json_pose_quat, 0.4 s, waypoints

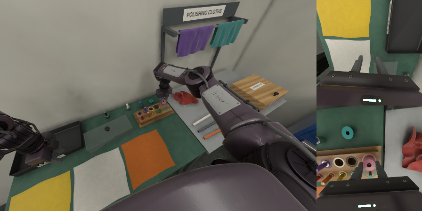R 646 -289 73, 0 0 -100, 10 -99 0, 37. L 434 319 172, 0 0 -100, 100 1 0, 39. Base. Camera 129 -29 684, 60 -25 -76, -38 -92 0
{"right": {"position": [0.646, -0.289, 0.073], "rotation": [0.000, -0.999, -0.052, 0.001], "gripper": 0.037}, "left": {"position": [0.434, 0.319, 0.172], "rotation": [0.001, -0.704, -0.711, 0.001], "gripper": 0.039}, "base": [0.000, 0.000, 0.000]}

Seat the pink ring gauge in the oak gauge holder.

{"right": {"position": [0.646, -0.290, 0.067], "gripper": 0.000}, "left": {"position": [0.434, 0.318, 0.172]}}
